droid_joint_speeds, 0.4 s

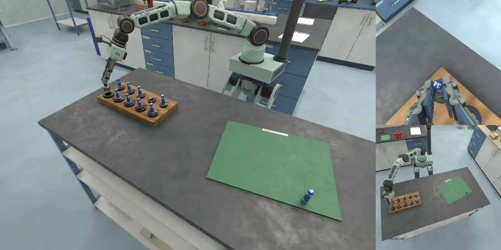R joints 40 64 26 38 -24 48 0, 747 -427 127, 48 -23 -85, -41 -91 1, 15. Torso joints 335. Base. Camera 1169 498 617, -57 -50 -65, -66 75 -1

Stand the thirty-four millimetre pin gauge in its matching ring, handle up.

[0.01, 0.01, -0.02, 0.10, -0.01, -0.10, 0.02, 1.00, 0.000, 0.000, 0.000, 0.000]
